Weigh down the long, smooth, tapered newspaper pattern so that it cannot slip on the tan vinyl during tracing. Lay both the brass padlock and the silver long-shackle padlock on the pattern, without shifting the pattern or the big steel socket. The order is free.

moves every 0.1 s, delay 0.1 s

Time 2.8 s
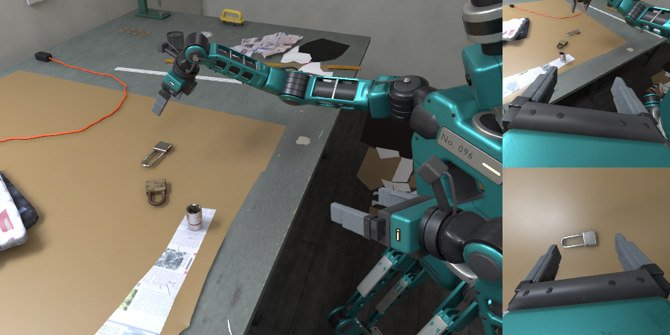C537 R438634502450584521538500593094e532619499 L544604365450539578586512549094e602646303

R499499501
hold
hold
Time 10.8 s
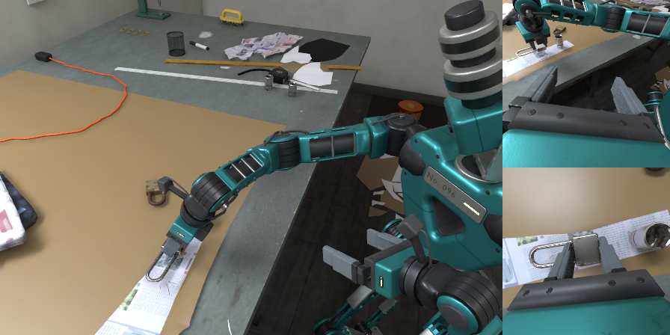C537 R457667397454587517535500594044e520637448 L544629365450539578586512549094e602671303

hold
R500500500
R501507501500499500500
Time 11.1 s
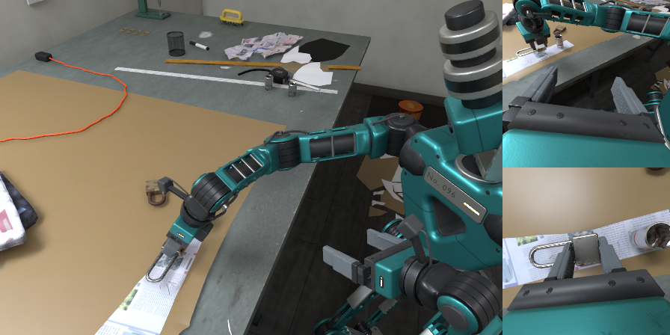C537 R457667397454587517535500594044e520637448 L544629365450539578586512549094e602671303

R501515501
R501516500500499500500
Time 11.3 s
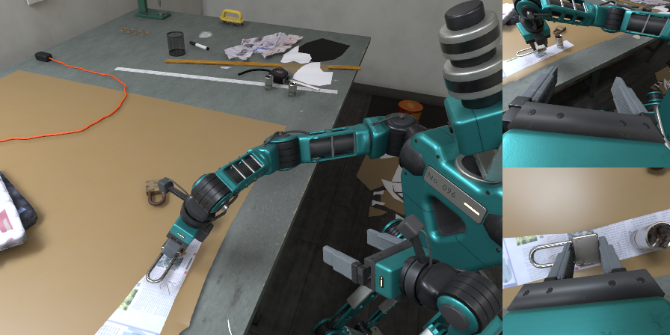C537 R457668397454587516534500594044e520638449 L544629365450539578586512549094e602671303

R501512500
R501507500
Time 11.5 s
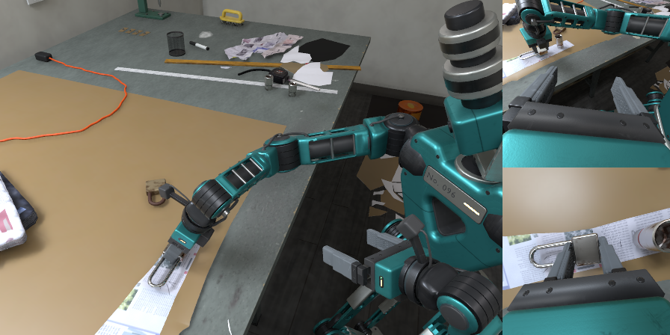C537 R457672398454587516533500594044e521640449 L544629365450539578586512549094e602671303

R500504500
hold
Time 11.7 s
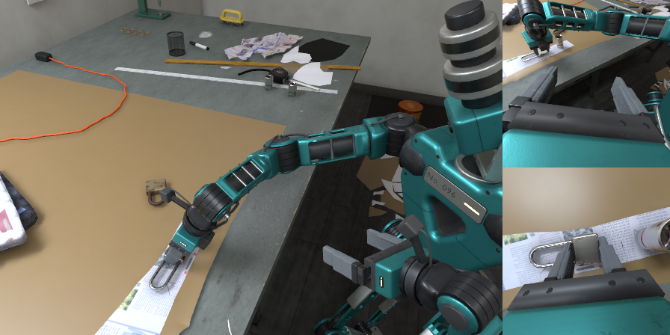C537 R457674398454587516533500594044e521641450 L544629365450539578586512549094e602671303

hold
hold
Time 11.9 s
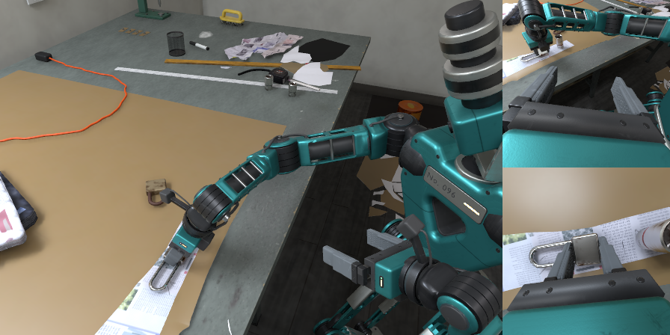C537 R457675398454587516533500594044e521642450 L544629365450539578586512549094e602671303

R501500500500500500519
hold
R500500500
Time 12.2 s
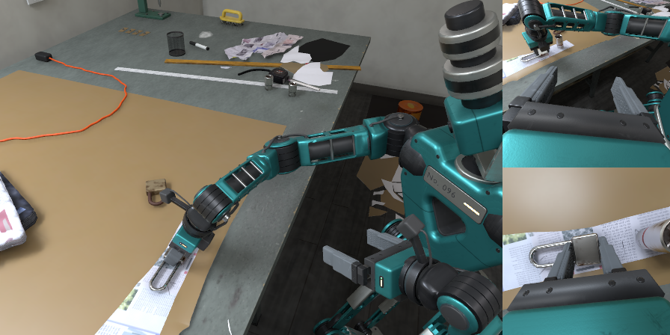C537 R457675398454587516533500594044e521642450 L544629365450539578586512549094e602671303

hold
hold
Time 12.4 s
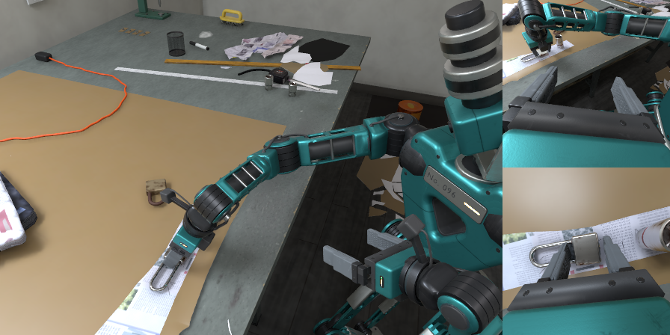C537 R457675398454587516533500594061e521642450 L544629365450539578586512549094e602671303

hold
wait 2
R502488499500500499525
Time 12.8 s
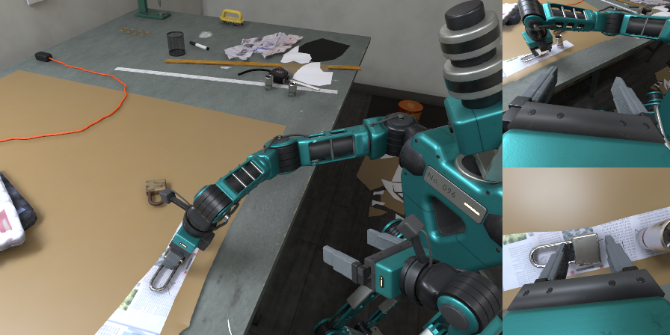C537 R457675398454587516533500594063e521642450 L544629365450539578586512549094e602671303

R504474499500499500500
R503462503500496502500
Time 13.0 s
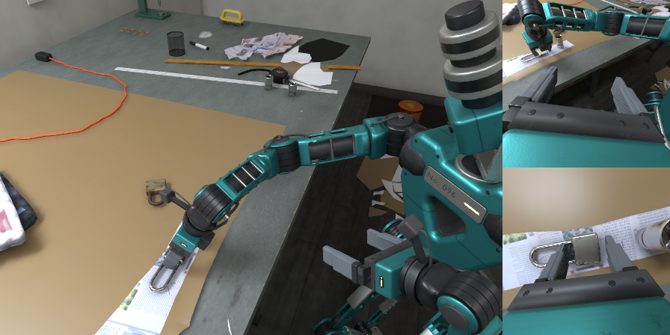C537 R457673398455588516533500594063e521641449 L544629365450539578586512549094e602671303

R500458510500494504500
R498460521500492505500
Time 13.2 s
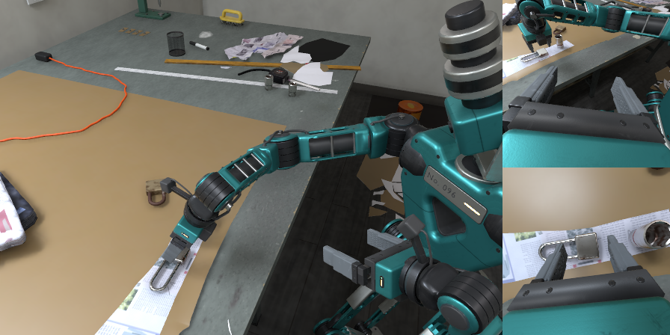C537 R458665398453587515531500595075e520637451 L544629365450539578586512549094e602671303

R497467532500490506500
R495477541500490506500
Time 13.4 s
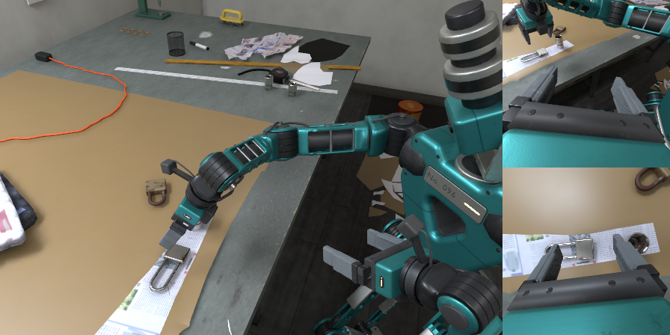C537 R458658400450586513526501596088e520634456 L544629365450539578586512549094e602671303

R494485544501490506500
R494492546501491505500
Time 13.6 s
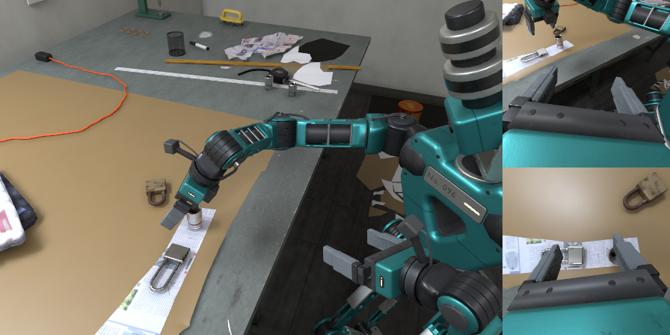C537 R457650411444582507517503599088e520633467 L544629365450539578586512549094e602671303

R494497547500491505500
R494502547500490506500
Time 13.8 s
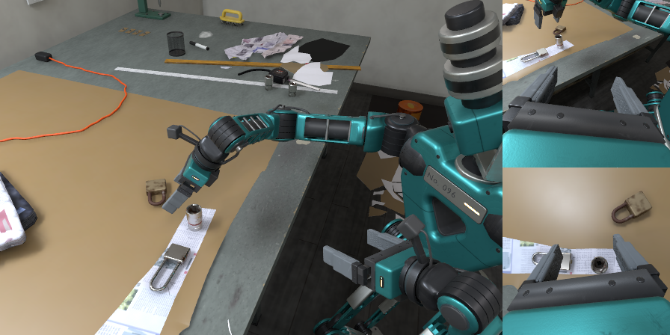C537 R455648421440580504510502600088e522634477 L544629365450539578586512549094e602672303

R493504546501490506500
R492508545501491505500
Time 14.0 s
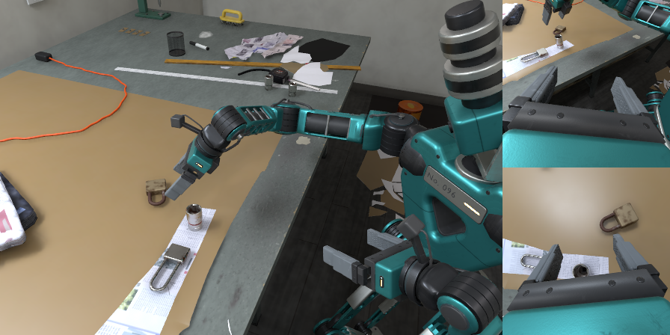C537 R454648432436577499502503600088e526636489 L544629365450539578586512549094e602672303

R491511544500491506500
R490516543500490506500
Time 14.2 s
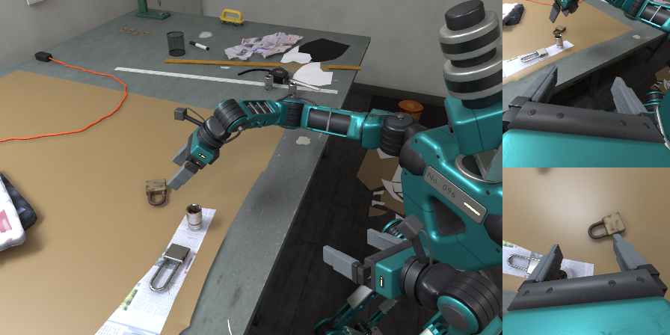C537 R452650442433574495494502600088e531637498 L544629365450539578586512549094e602671303

R489520539500490505500
R487523527500492505500
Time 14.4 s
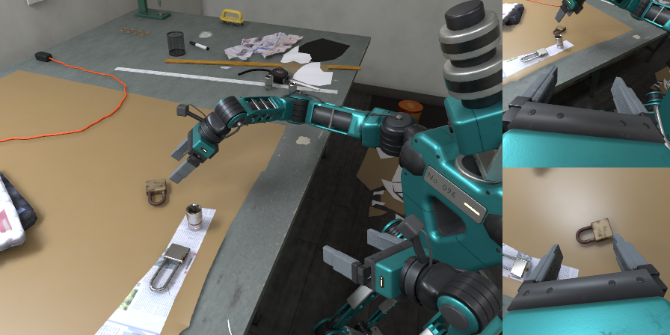C537 R450653451430571490487501599088e537638507 L544629365450539578586512549094e602671303

R487522516500494504500
R492514507500497502500
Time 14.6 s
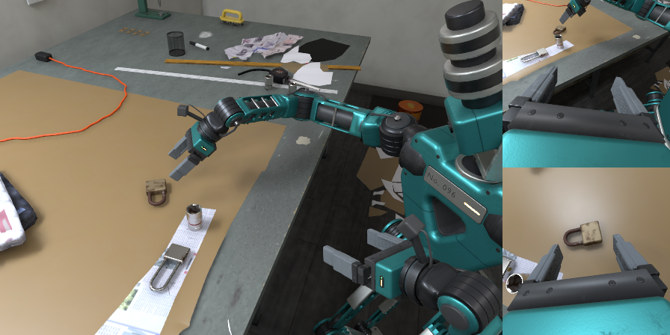C537 R447658458428568485480501598088e541639511 L544629365450539578586512549094e602671303

hold
hold
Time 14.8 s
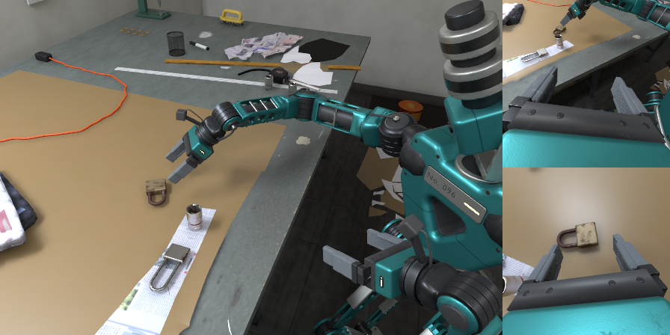C537 R445662460428567483477500597088e542640512 L544629365450539578586512549094e602671303

hold
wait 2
R500500499
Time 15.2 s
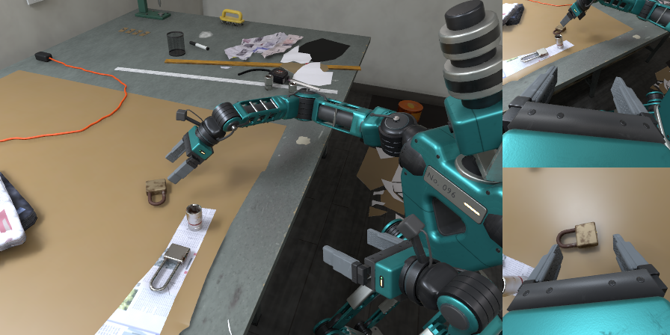C537 R445662460428567483477500597088e543640513 L544629365450539578586512549094e602671303

hold
R500500499
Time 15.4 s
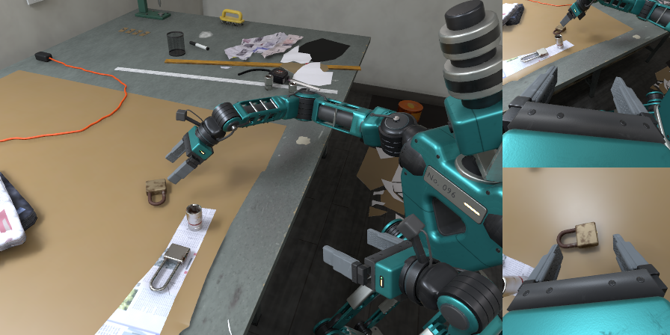C537 R445662459428567483477500597088e542640512 L544629365450539578586512549094e602671303

hold
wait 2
R493506499500500500479
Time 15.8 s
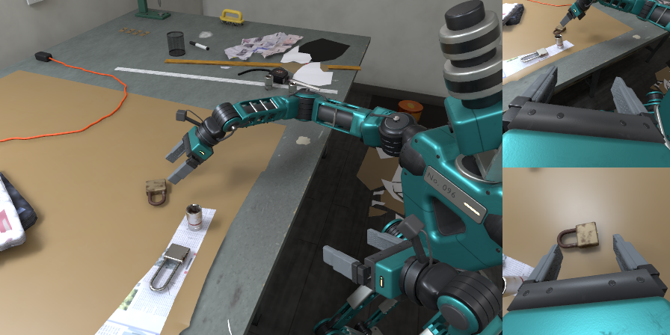C537 R445662459428567483477500597088e542640512 L544629365450539578586512549094e602671303

R486513497
R480519496501499501500
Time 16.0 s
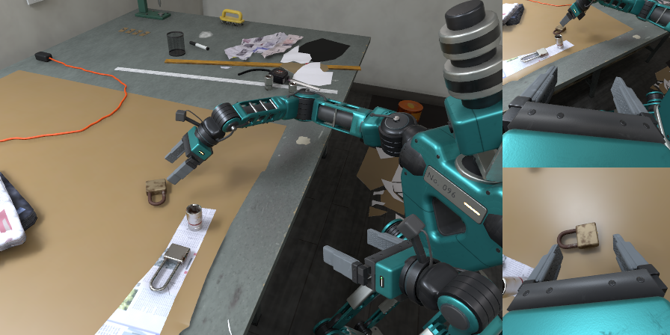C537 R445662459428567483477500597088e542640512 L544629365450539578586512549094e602671303

R478521496
R480519496
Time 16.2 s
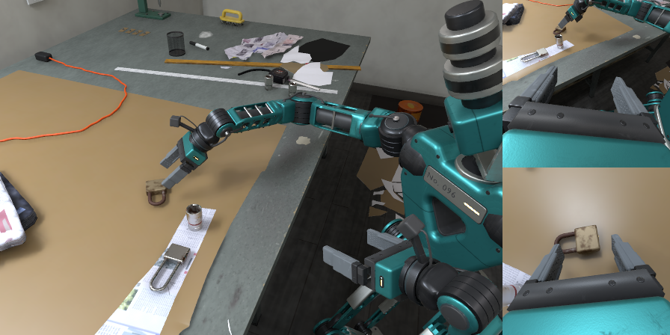C537 R441665458428567483477500597083e539642509 L544629365450539578586512549094e602671303

R484514497
R489509498
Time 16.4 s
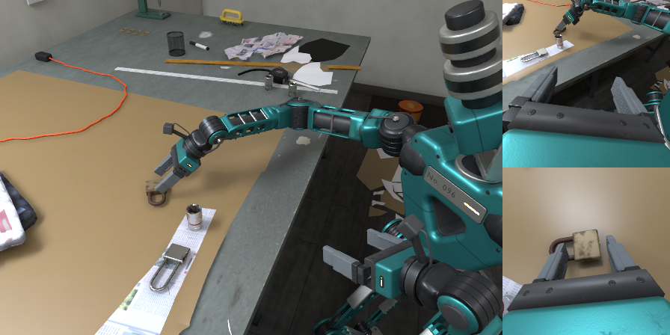C537 R435671457427567483476499597067e537644505 L544629365450539578586512549094e602671303

R493506498
R497503499
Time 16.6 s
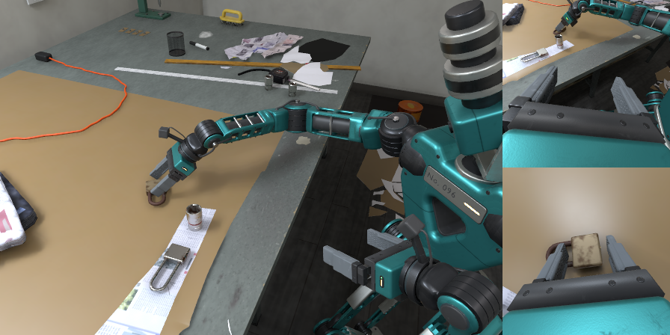C537 R432673457427567483476499597067e536645503 L544629365450539578586512549094e602671303

hold
hold
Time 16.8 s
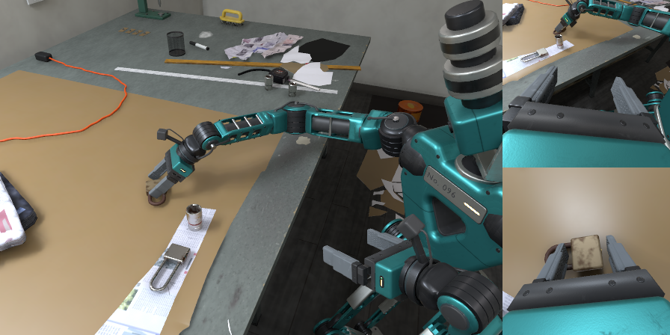C537 R432674456427566483477499597067e535645502 L544629365450539578586512549094e602671303

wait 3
R500500501
hold
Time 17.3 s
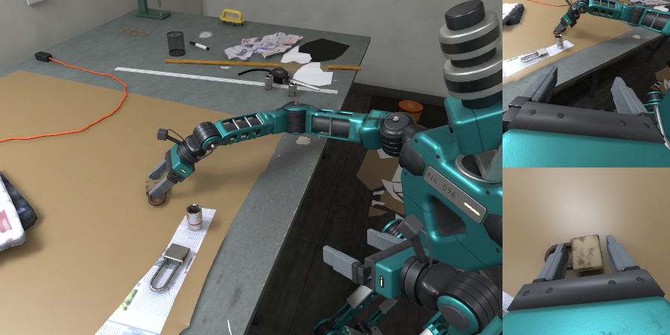C537 R432674456427566483477499597067e535645503 L544629365450539578586512549094e602671303

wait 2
R500500500500500500468
hold
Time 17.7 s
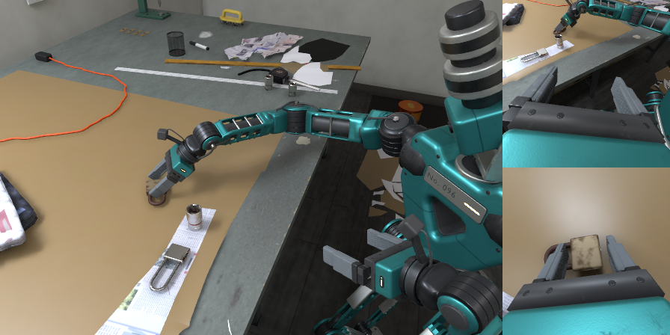C537 R432674457427566483477499597067e535645503 L544629365450539578586512549094e602671303

hold
hold
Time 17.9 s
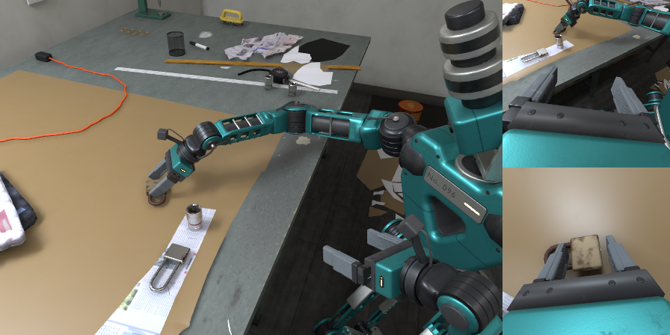C537 R432674457427566483477499597062e535645503 L544629365450539578586512549094e602671303

hold
hold
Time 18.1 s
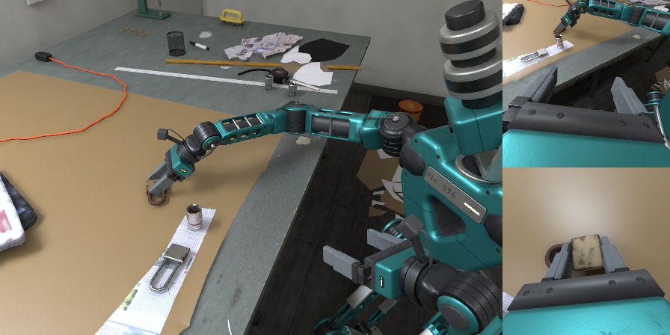C537 R432674457427566483477499597049e535645503 L544629365450539578586512549094e602671303

hold
hold
R500489500
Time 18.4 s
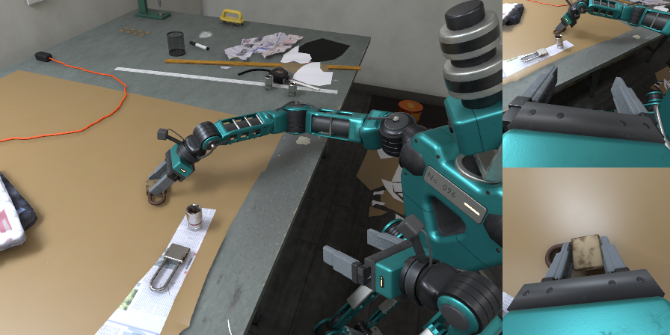C537 R432674457427566483477499597049e535645503 L544629365450539578586512549094e602671303

R500478497
R501469482
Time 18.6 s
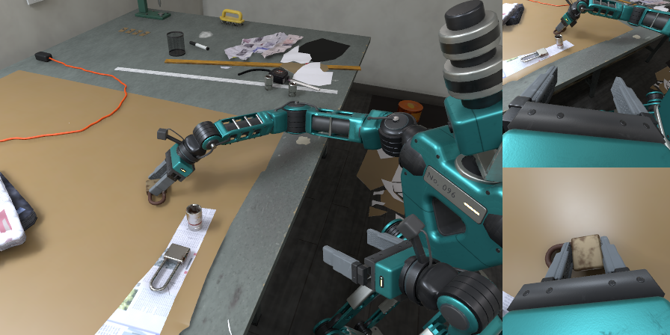C537 R432673457428567483477499597049e535645503 L544629365450539578586512549094e602671303

R503469467499499500500
R503474457499498500500
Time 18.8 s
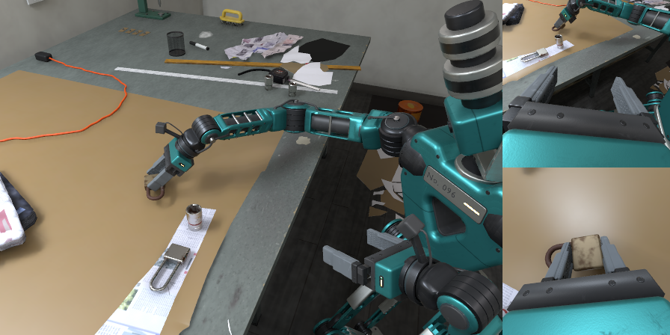C537 R432667454427567483476499597049e534643501 L544629365450539578586512549094e602671303

R503481453
R503488451500498501500
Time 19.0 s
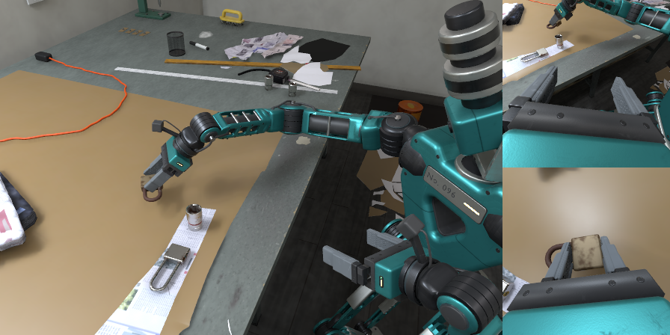C537 R432662447428567482476500597049e530642496 L544629365450539578586512549094e602671303

R504491451
R504493451500498500500
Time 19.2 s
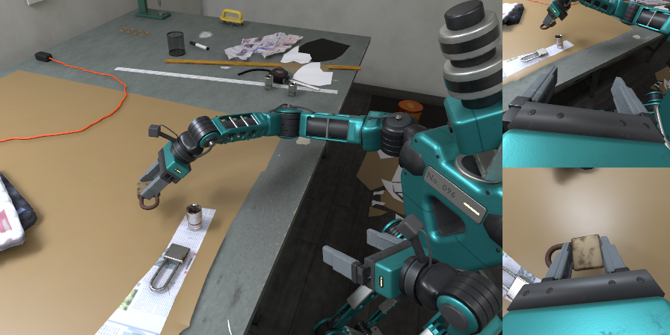C537 R433658433428567481474500597049e527642490 L544629365450539578586512549094e602671303

R504494450
R504496450499499500500
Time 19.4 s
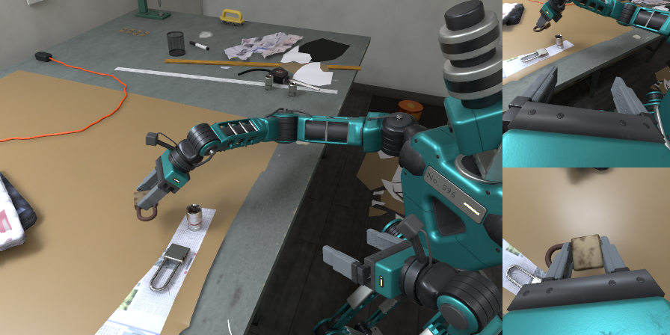C537 R434657425428566480473500596049e524642483 L544629365450539578586512549094e602671303

R504497450499498501500
R504498450
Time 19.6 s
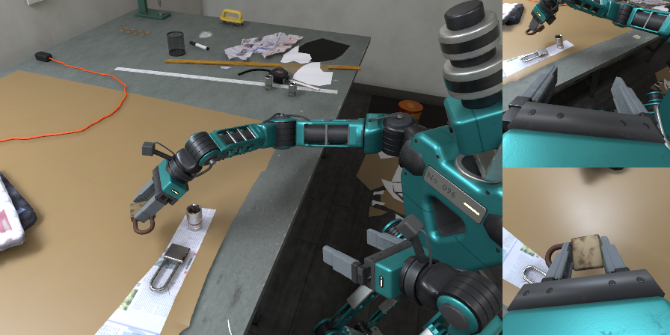C537 R435656411429567479472500596049e522641475 L544629365450539578586512549094e602671303

R504499450500498500500
R504501450500498500500
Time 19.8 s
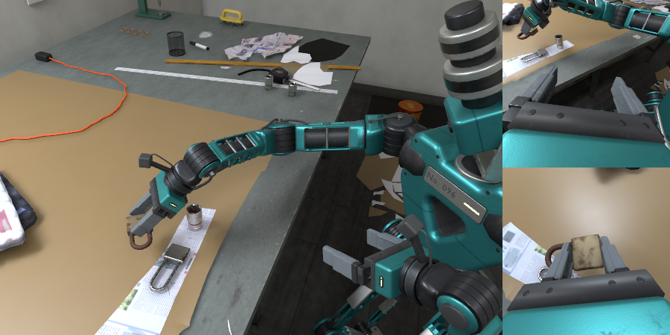C537 R435656403428566478471500596049e520641466 L544629365450539578586512549094e602671303

R504501450
R505503450500498500500
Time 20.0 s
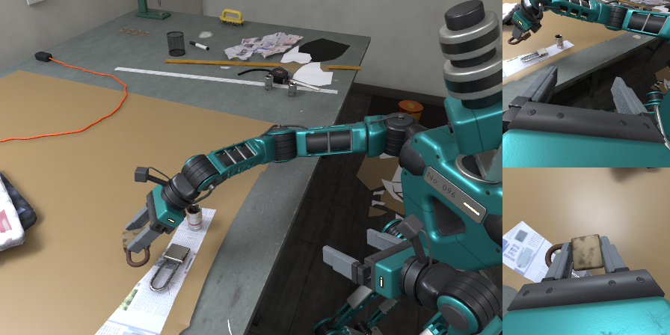C537 R436657389429567477469500595049e520639457 L544629365450539578586512549094e602671303

R505505451
R504508452499499501500
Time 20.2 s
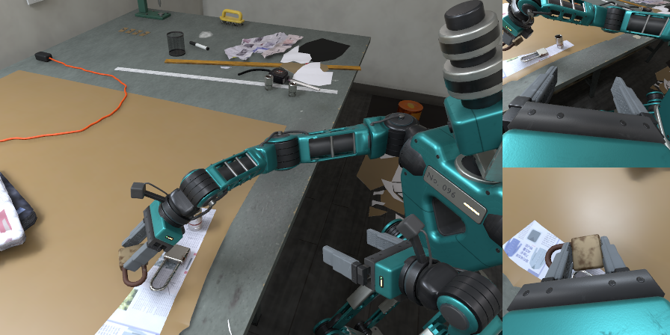C537 R437657381429567477469500595049e521638447 L544629365450539578586512549094e602671303

R503511453499498501500
R503514463
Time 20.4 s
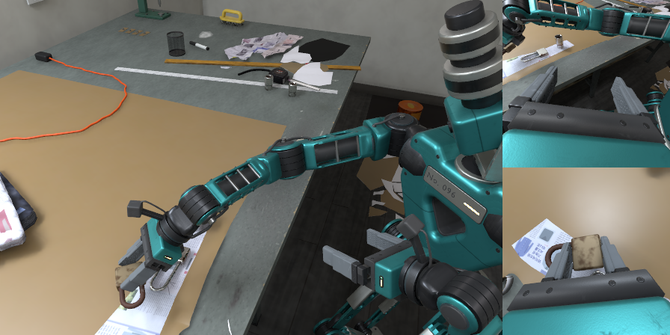C537 R438660367430567476467500595049e523637436 L544629365450539578586512549094e602671303

R503516475
R501511488
